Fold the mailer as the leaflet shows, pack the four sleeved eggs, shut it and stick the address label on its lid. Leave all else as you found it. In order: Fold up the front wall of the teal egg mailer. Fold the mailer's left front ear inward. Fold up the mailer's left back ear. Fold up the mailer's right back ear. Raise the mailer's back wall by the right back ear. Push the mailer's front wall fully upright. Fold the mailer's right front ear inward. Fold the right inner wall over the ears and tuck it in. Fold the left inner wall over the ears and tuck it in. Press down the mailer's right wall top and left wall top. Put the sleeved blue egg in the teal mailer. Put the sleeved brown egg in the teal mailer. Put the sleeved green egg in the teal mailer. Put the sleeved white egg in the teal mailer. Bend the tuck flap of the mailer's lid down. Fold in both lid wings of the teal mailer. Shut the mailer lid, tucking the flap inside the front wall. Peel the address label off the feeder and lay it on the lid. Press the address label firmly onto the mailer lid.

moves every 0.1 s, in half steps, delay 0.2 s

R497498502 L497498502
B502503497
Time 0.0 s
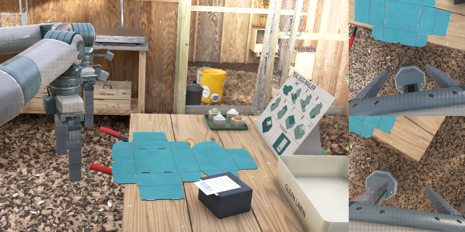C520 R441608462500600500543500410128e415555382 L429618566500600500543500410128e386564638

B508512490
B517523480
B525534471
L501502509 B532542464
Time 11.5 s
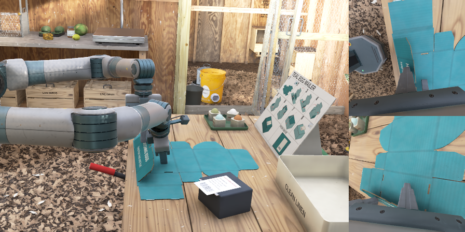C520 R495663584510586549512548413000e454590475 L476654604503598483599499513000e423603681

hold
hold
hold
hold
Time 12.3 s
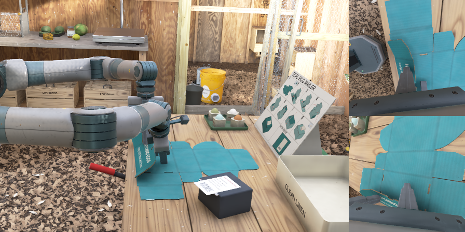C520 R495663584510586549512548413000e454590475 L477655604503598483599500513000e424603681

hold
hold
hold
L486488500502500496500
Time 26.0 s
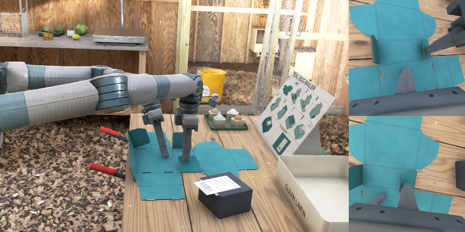C520 R514659578500600496512496401000e457581517 L497663595531590470511465407000e423613681

hold
hold
hold
hold
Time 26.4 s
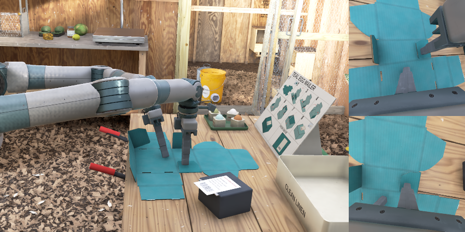C520 R514661579501600497512497401000e458583517 L497663595531590470511465407000e423613681

hold
R501502497
hold
hold
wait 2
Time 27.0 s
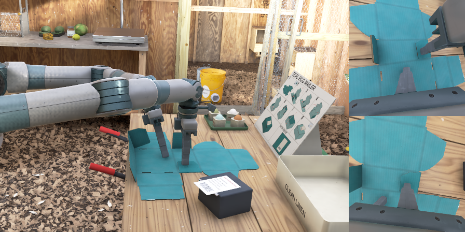C520 R514661579500600497512497401000e458583517 L497663595531590470511465407000e423613681

R505478485
R510452475500498500500
R519426467
R525420465502498499536
R539430461506500494500
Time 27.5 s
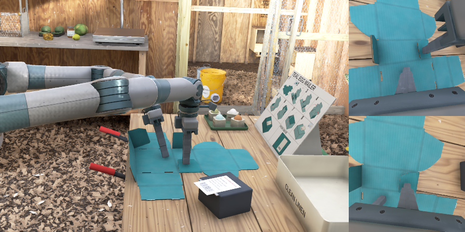C520 R515657576500600497512497401000e457580515 L497663595531590470511465407000e423613681

R547452458508500490500
R538488467506500491500
R521520484
R506538498
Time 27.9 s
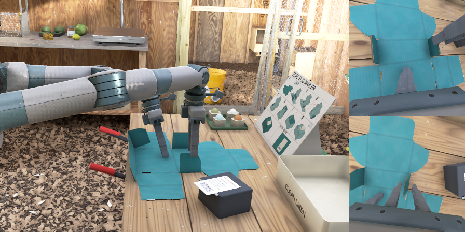C520 R522646570504600500513499401036e457577511 L497663595531590470511465407000e423613681

R502538503
R501526502
hold
R500504500
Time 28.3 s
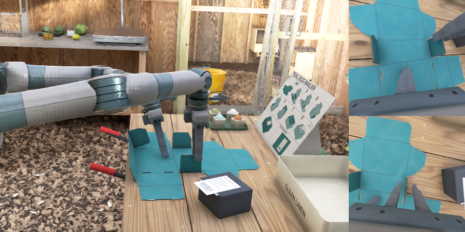C520 R523651569505600501513500401036e457580511 L497663595531590470511465407000e423613681

R500500500500500500496
hold
R499500498500500500496
hold
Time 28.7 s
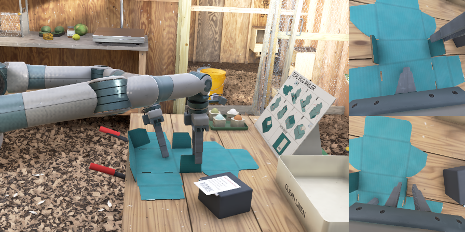C520 R523652569505600501513500401032e457580511 L497663595531590470511465407000e423613681

R499500498500500500496
hold
R500500500500500500496
hold
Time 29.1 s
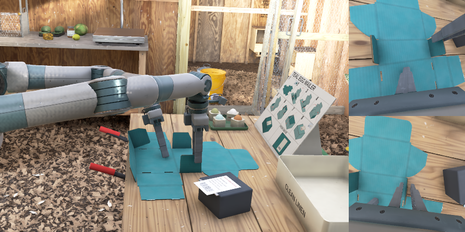C520 R523652569505600500513500401025e457580511 L497663595531590470511465407000e423613681

R499500498500500500496
hold
R499500498500500500496
hold
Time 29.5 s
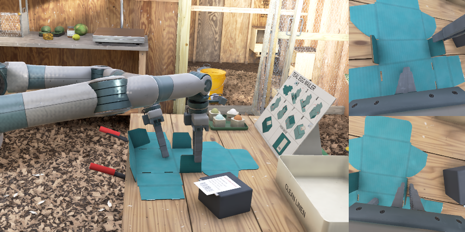C520 R523652569505600500513500401017e457580511 L497663595531590470511465407000e423613681

R500500500500500500497
hold
R499500498500500500497
hold
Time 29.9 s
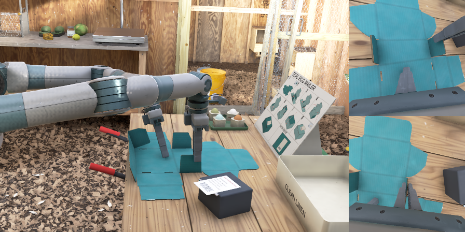C520 R523652569505600500513500401009e457580511 L497663595531590470511465407000e423613681

R497498499502500499497
R485488498
R471476495
R451466493501500502506e492464469
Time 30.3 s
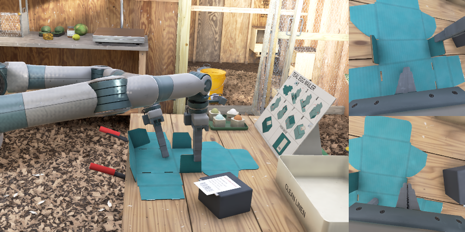C520 R523652569506600500513500401002e457580510 L497663595531590470511465407000e423613681

R441464492
R436470493501500497500
R439480493501500490500
R449488494503498479506
